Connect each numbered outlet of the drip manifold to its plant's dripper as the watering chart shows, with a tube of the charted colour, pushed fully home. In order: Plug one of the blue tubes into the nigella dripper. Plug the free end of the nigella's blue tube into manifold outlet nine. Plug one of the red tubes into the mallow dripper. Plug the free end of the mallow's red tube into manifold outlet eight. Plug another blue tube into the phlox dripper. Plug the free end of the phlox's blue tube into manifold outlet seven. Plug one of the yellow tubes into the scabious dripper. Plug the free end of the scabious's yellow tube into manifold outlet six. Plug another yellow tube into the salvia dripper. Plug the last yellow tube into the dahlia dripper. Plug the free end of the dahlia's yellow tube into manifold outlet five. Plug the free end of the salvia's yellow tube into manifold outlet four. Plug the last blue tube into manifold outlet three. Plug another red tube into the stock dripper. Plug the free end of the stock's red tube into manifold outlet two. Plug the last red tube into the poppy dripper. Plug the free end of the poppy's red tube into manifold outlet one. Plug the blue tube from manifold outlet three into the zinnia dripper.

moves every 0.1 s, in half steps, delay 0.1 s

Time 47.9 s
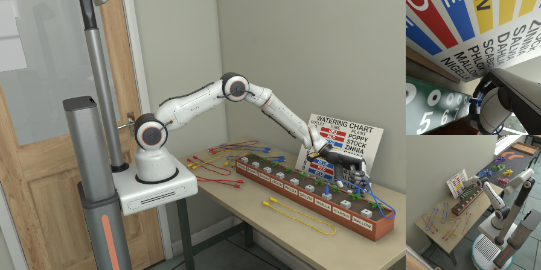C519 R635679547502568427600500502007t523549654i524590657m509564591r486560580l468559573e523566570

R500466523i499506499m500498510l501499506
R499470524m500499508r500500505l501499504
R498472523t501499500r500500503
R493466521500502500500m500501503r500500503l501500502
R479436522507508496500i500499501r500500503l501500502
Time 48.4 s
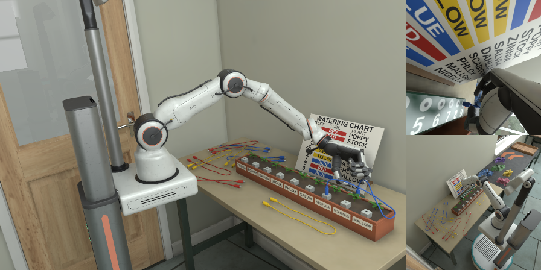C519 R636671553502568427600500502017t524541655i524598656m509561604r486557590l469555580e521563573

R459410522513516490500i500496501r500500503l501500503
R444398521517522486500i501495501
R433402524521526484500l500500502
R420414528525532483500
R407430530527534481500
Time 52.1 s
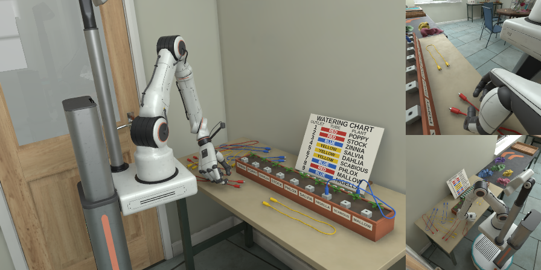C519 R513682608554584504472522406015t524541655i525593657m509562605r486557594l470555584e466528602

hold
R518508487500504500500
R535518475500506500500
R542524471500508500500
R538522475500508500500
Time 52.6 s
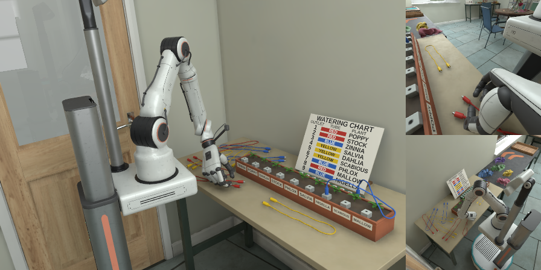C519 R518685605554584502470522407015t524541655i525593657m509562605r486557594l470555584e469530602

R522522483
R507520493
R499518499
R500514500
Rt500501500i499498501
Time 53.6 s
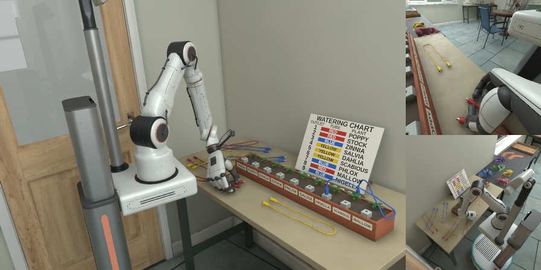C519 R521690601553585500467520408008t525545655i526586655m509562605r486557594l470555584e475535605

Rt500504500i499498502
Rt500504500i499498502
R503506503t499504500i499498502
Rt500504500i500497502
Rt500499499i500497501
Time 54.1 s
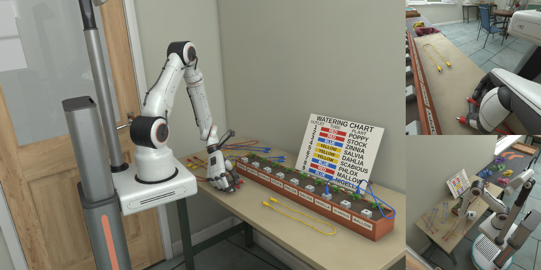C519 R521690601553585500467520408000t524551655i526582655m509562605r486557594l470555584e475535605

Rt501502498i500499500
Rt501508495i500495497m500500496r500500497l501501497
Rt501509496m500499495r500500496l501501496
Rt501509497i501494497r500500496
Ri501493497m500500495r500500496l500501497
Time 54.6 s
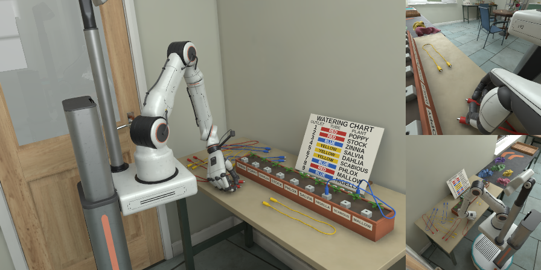C519 R521690601553585500467520408000t525552654i526581655m509562601r486557590l470556581e476535605

Ri501492497m500500495r500500496l500501497
Rt501510496i501491496m500500496r500501496l500501497
Ri502490496m500500496r500501496l500501497
R501504501t501512495i502490495m500501497l500501497
R501498501i502489495m500501497r500501497
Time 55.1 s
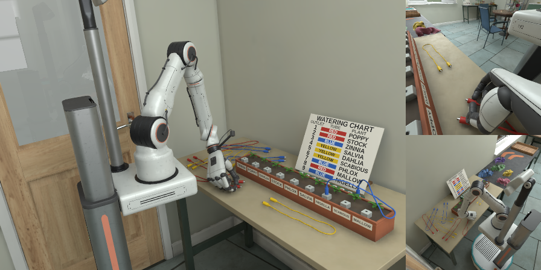C519 R521690601553585500467520408000t525552654i526580655m509562594r486558584l469558576e476535605

R503488500r499502498
R501474499t502513494i502488494
R500458497t501512494m500501499r500501499l501500499
R504428496493490499500t501508497i502492496m500501497r500501497l500501498
R508400491482480496500t501508496
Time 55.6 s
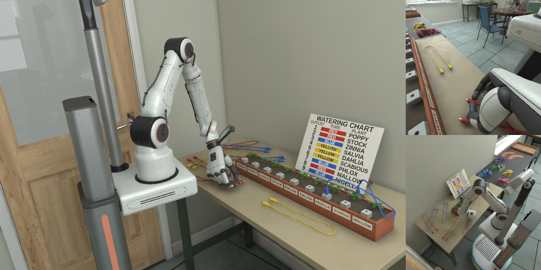C519 R522683602554584501468521408000t524553655i526581656m509563592r486560582l469559574e473531601

R511384488477476495500t501510495i502490494
R513382487477476495500t502511494i502488493r500501499
R514382486476476493500t502513493i502486492
R514382486473476493500t502515492i503485491
R514382486473476493500t502517491i503483490
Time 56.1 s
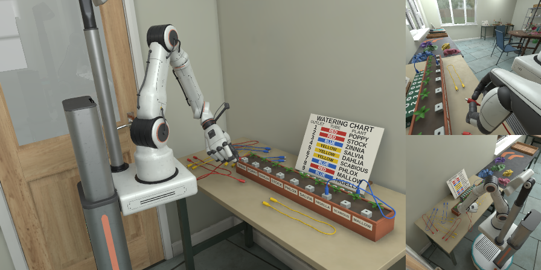C519 R525652598556583497491502400000t525553654i526580656m509564589r486561579l469560573e461517585

R512386484473478493500
R512384481472478495500
R510384481472478495500
R508384480469478495500
R507382479467480496500
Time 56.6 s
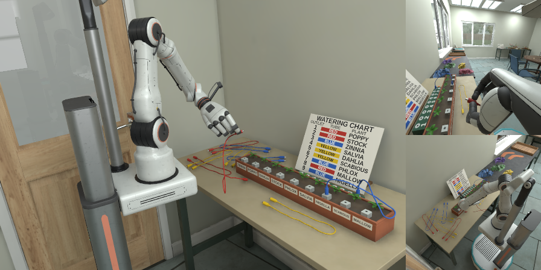C519 R528620594559580490514478403000t524553654i526580656m509564589r486561579l469560573e449509565

R505382480467482496500
R502384480465482496500
R502386480460482498500
R504384479458482498500
R512390476452484498500
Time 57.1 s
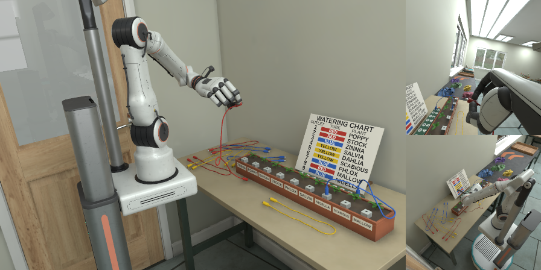C519 R528588588562575477531449420000t524553654i526580656m509564589r486561579l469560573e440508545

R525400474445484500500
R546428475439484500500
R569460478438484498500
R590496482441484498500
R604522481445482500500
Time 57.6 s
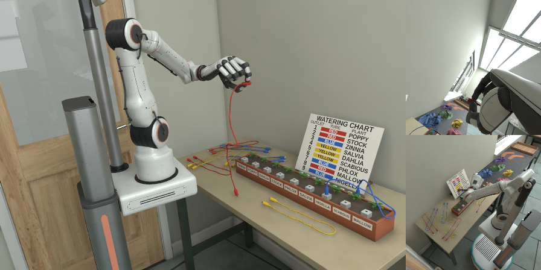C519 R540567580566557451543418461000t524553654i526580656m509564589r486561579l469560573e436509540

R609540480453480499500t502516492i503483489
R606548480460480501500
R603554474465478502500
R600556469468476502500
R591560460469476503500
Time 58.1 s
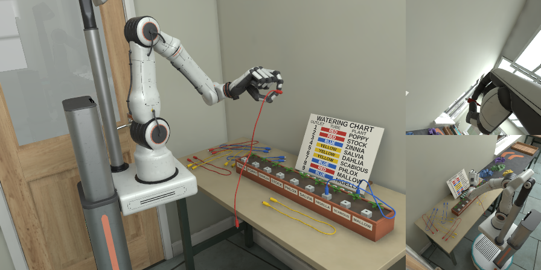C519 R570578573572538442549413504000t524553654i526580656m509564589r486561579l469560573e448508556

R585564452469474506500
R578566442470472508500
R568564435472470509500
R558568428472468512500
R547566426473468510500
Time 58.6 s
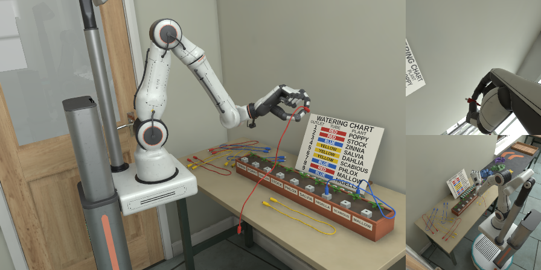C519 R593594558582528450550423540000t524553654i526580656m509564589r486561579l469560573e467512559

R538564423475468512500
R530562426476470513500
R528562425476470513500
R527562426476470516500
R527566423476468516500
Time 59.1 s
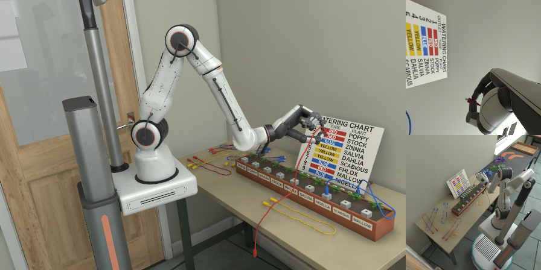C519 R603611539591527468542442570000t524553654i526580656m509564589r486561579l469560573e482518545

R530568423475466517500
R533572423473466519500
R535576420473464519500
R538580420473464522500t502518491i503483491
R543582421471464522500
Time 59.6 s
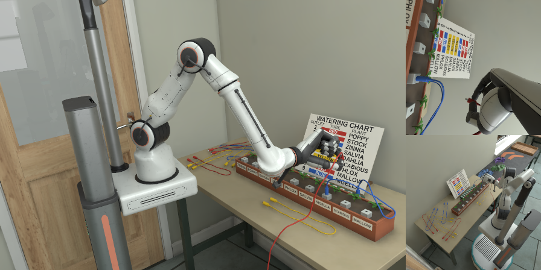C519 R613631520593535490522468592000t524553654i526580656m509564589r486561579l469560573e493529524

R544582429469466523500
R540576439472470520500
R533562451476474519500
R528550463480480514500
R522534474485486510500
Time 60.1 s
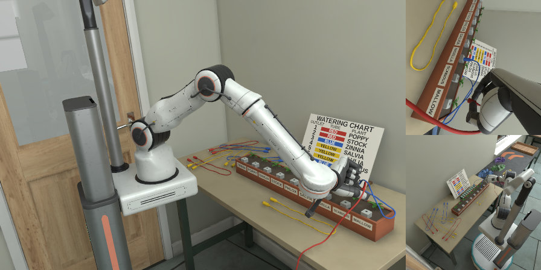C519 R624653503586551506496495600000t524553655i526580656m509564589r486561579l469560573e505549510

R510518490490492507500
R501502499
Rt503518490
Rt502514493i503487493m500501499l500500499
Rt501510496i502491496m500501498r499501498
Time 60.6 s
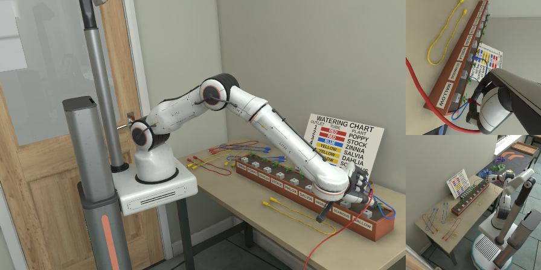C519 R626657501583555508490500600000t524553655i526580657m509564589r486561579l469560573e509556508

Rt501509496i501492496m500500499r499501499
Rl501500500
Rm500500501
hold
hold
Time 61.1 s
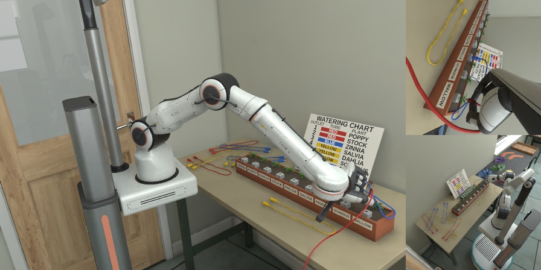C519 R626657501583555508491500600000t524554655i526581657m509564588r485562579l468560572e508556508

R497498503
R496496504
hold
hold
R497498500
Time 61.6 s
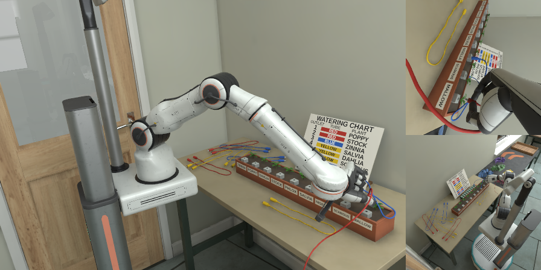C519 R626657501583555508491500600000t524554655i526581657m509564589r485562579l468560572e508556508

hold
R497500500
R499506499t501508496
R500514497i501492496
R501518496t501507497
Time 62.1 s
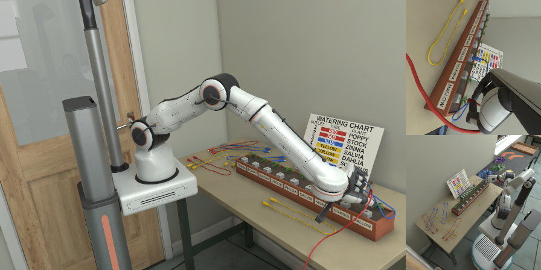C519 R626658501583555508491500600000t524553655i526581657m509564589r485562579l468560572e509556508

R499516496i501493497
R499510499
R499508501
R500506503
hold
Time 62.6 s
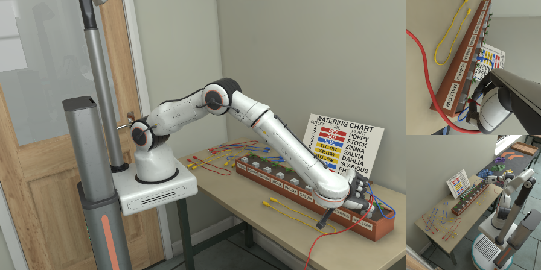C519 R626662500583555508491500600000t524553655i526581657m509564589r485562579l468560572e510560507

R496502501
R493502502t501509496i502492496
R490504502t502510495i502490495
R489504500t502511495i502489494
Rt502513494i502487493
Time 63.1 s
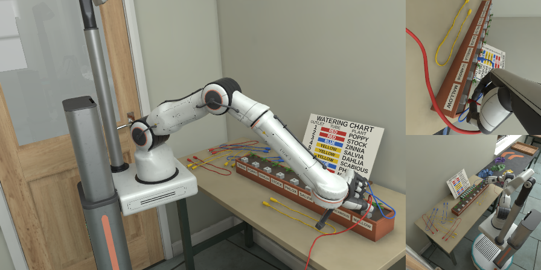C519 R625663500584554508491500600000t523553655i526581657m509564589r485562579l468560572e510560507

Rt503514493i503486492
hold
hold
R494502500
R493502499t504521488i504479487m500499501r500499501l501499501
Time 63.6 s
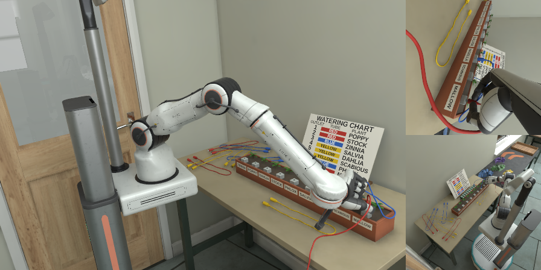C519 R625663500584554508491500600000t523554655i526581657m509564589r485562579l468560572e510559507

Rt505527484i505474483
R494502497t505528483i505473482
R494506497r500501500
R493510499
R494514497i505472481m500501499l500501500
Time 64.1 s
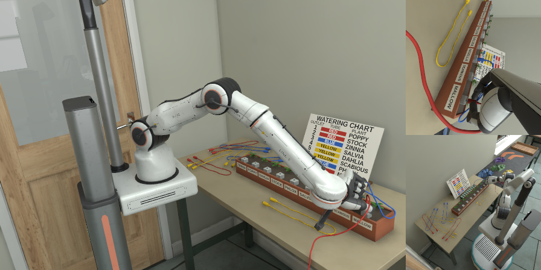C519 R625663500584554508491500600000t523555655i526581658m509563590r486561580l469559573e510559507

R493516496
R493514496
R491514494
R493514496
R491516497
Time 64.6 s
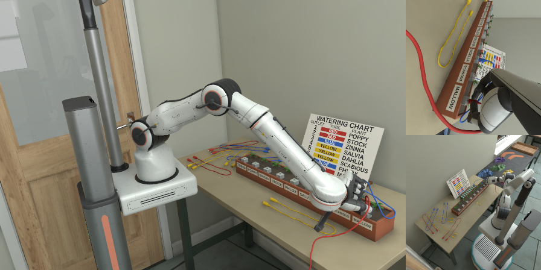C519 R624664500584554508490500600000t522555655i526582658m509564589r486561580l468560573e510560506

hold
R494516500
R494512500
R494508497
R494504497
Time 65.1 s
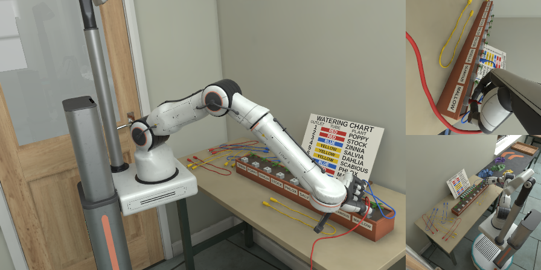C519 R624665500584554508491500600000t521555655i526582658m509564589r486561580l468560573e510561506

R494500497
R494498497
hold
hold
hold
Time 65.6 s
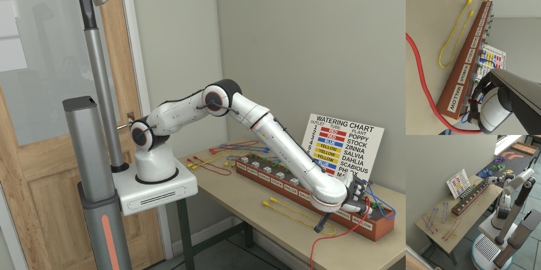C519 R624665500583555508491500600000t521555655i526582658m509564589r486561580l468560573e510560506

hold
hold
hold
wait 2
Rt507526485i505473482m500499501l501499500
R496498499t505517491i503481488m500498506r500499502l502498503
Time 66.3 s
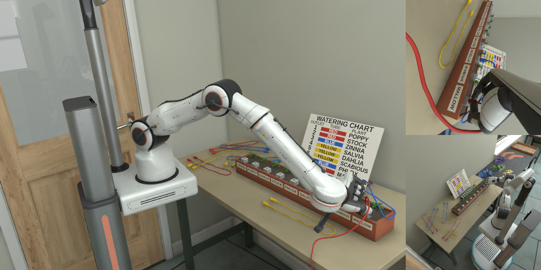C519 R624665500583555508491500600000t521555655i526582658m509564589r486561580l468560573e510560506

Rt503500498i500497496m499498512r500498506l502495506
Rt503493500i499504498m499502511r500497507l501497510
Rt503492500i499505498m500501506
Rt501492501i499505500m500500503r500500503
Rt501497500i500502500m500500502r500500503l501500503
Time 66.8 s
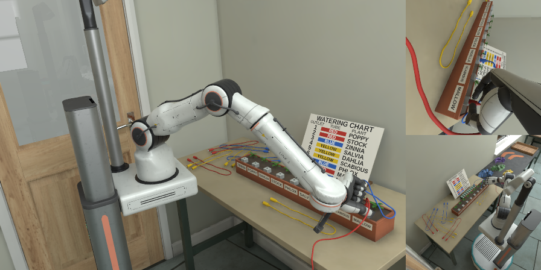C519 R624665500583555508491500600005t524548654i525586656m509563601r486558588l469555583e510560506

R496496501t500498500i500502500m500500502r500500503l501500502
R483492500t500493500i499506500m500500502r500500503
R470488499t499492500m500499502r500500503
R463486498
R462486496t500496500m500499501r500499502
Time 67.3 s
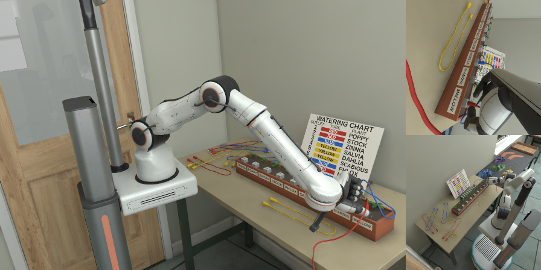C519 R621664500583555508491500600015t524541654i524592656m509563604r486558592l470555585e508558506

R462488496t500498500
R462484496500500503500t500499500
R453462497503506523500t500501500
R449440495506512542500t500502500
R455440495508516552500t500503500
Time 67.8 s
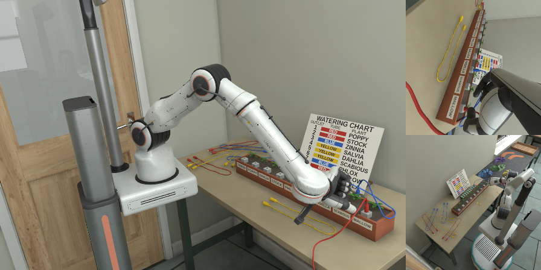C519 R608657498578563506494498600018t524538654i524593656m509562605r486557594l470555585e502548507

R463458498508518558500
R470470499507520559500
R472474500505520558500
R468476502505520558500
R465480502504520557500
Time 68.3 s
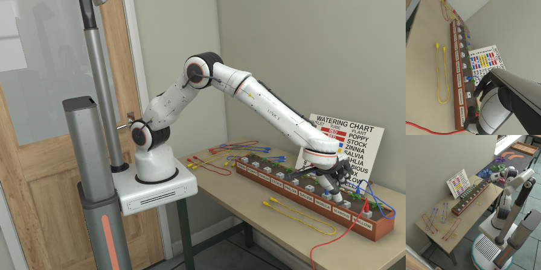C519 R597650497537593502515492599016t524540654i524593656m509562605r486557594l470555585e498539513

R459484502504520554500
R455486504504516545500
R452486504502512535500
R453486502502508524500
R470490502502504513500
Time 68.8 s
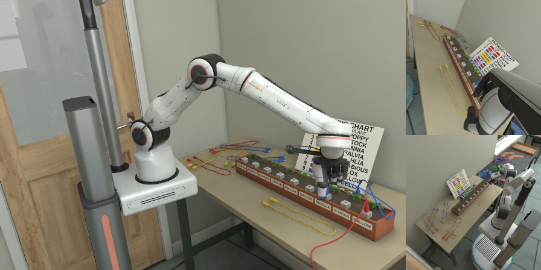C519 R583646498495600503532499595016t524540654i524593656m509562605r486557594l470555585e501541514

R486496500500502506500
hold
hold
hold
hold
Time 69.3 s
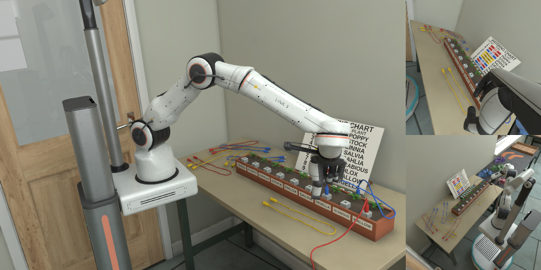C519 R580646498491600503534500594016t524540654i524593656m509562605r486557594l470555585e500540514

hold
hold
hold
hold
hold
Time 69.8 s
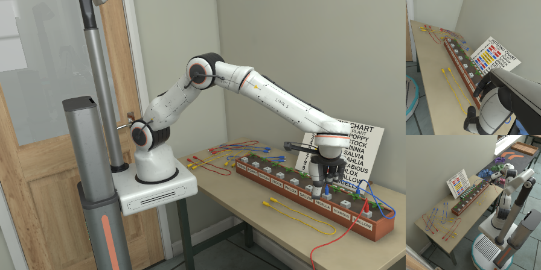C519 R580646498491600503534500594016t524540654i524593656m509562605r486557594l470555585e500540514

hold
hold
hold
hold
hold
